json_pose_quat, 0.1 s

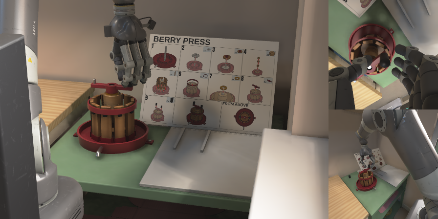R 628 -50 206, -4 -5 -100, -67 -74 7, 48, tips 0 -37 176, 30 33 178, 0 35 178, -30 33 178. Base. Camera -818 -510 683, 91 22 -36, 24 -97 1
{"arm": {"position": [0.628, -0.050, 0.206], "rotation": [0.033, 0.933, -0.358, -0.011], "gripper": 0.048, "thumb": [0.000, -0.037, 0.176], "index": [0.030, 0.033, 0.178], "middle": [0.000, 0.035, 0.178], "ring": [-0.030, 0.033, 0.178]}, "base": [0.000, 0.000, 0.000]}

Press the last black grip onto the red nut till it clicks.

{"arm": {"position": [0.629, -0.049, 0.230], "middle": [0.000, 0.034, 0.178]}}
